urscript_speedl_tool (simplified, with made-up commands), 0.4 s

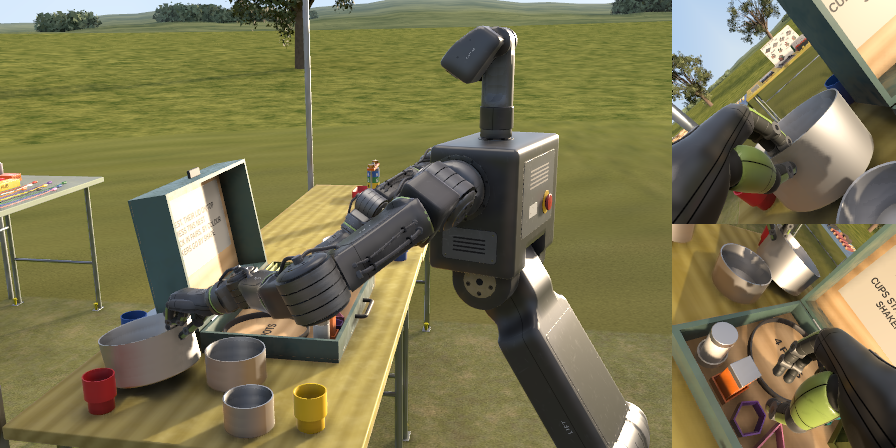R -28 544 1549, -7 100 -3, -94 -7 -33, 25, tips 15 26 124, 24 67 126, 6 67 125, -10 40 66, -22 40 59. L -326 546 1297, -40 89 21, 80 45 -40, 0, tips 15 -42 124, 23 -57 125, 6 -56 126, -10 -42 57, -22 -41 51. Base. Camera 668, 0 24 97, 100 2 0

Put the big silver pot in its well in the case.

right: speedl(in_tool([-0.211, -0.114, -0.016, -0.16, -0.08, 0.60]), a=5)
right: rq_move(205)
right: set_thumb([0.000, 0.009, 0.000])
right: set_index([-0.001, -0.009, -0.003])
right: set_middle([0.000, -0.009, -0.003])
right: set_ring([0.000, 0.000, 0.002])
right: set_little([0.001, -0.002, 0.003])
left: speedl(in_tool([0.028, 0.013, -0.209, 0.11, 0.08, 0.14]), a=5)
left: rq_move(255)
left: set_thumb([0.000, 0.004, 0.003])
left: set_index([0.002, -0.003, 0.002])
left: set_middle([0.000, 0.000, 0.000])
left: set_ring([-0.002, -0.004, -0.003])
left: set_little([-0.002, -0.004, -0.004])
set_base([0.000, 0.000, 0.000])
